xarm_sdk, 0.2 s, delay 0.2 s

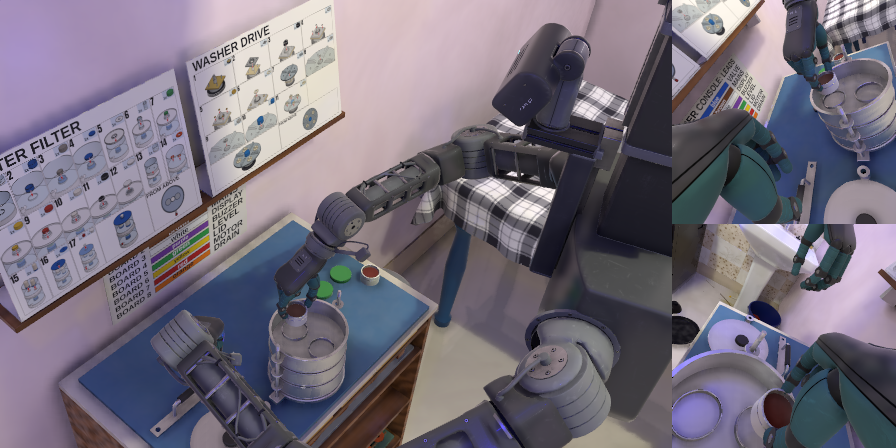R 531 -13 194, 0 0 -100, 55 83 1, 25, tips 15 20 124, 15 75 125, 6 45 62, -10 43 55. L 602 211 246, 0 0 -100, -29 96 0, 27, tips 15 -26 124, 21 -68 125, 4 -68 125, -13 -68 122. Base. Camera 156 933 1390, 23 -69 -68, -93 -37 7
right.set_servo_cartesian([530.9, -12.6, 194.0, 179.7, 0.0, 146.6])
right.set_gripper_position(225)
right.move_thumb(15.1, 19.6, 124.0)
right.move_index(15.1, 75.0, 125.4)
right.move_middle(6.3, 45.1, 62.2)
right.move_ring(-10.1, 43.0, 55.5)
left.set_servo_cartesian([601.7, 211.2, 245.6, -179.9, -0.1, -163.1])
left.set_gripper_position(237)
left.move_thumb(14.9, -26.1, 124.4)
left.move_index(20.7, -67.9, 125.0)
left.move_middle(3.6, -67.8, 125.3)
left.move_ring(-12.9, -67.8, 121.8)
base.move(0.0, 0.0, 0.0)

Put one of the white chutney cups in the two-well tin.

right.set_servo_cartesian([531.4, -12.6, 182.2, 179.6, 0.0, 146.5])
right.set_gripper_position(92)
right.move_thumb(16.2, 30.4, 122.2)
right.move_index(16.3, 63.2, 123.4)
right.move_middle(6.3, 45.1, 62.1)
right.move_ring(-10.0, 42.2, 56.0)
left.set_servo_cartesian([602.0, 211.4, 245.7, -179.9, -0.1, -163.1])
left.set_gripper_position(232)
left.move_thumb(14.9, -26.3, 124.4)
left.move_index(20.7, -67.8, 125.0)
left.move_ring(-12.9, -68.0, 121.8)
base.move(0.0, -0.1, 0.0)
